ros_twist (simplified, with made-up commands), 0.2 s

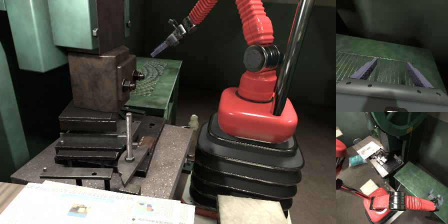R 619 -324 130, 75 8 -66, 12 -99 3, 106. Camera 154 1160 482, 21 -87 -44, -96 -26 5

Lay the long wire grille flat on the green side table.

twist: {linear: {x: -0.083, y: 0.001, z: 0.099}, angular: {x: 0.07, y: -0.08, z: 0.00}}
gripper: {position: 0.128}
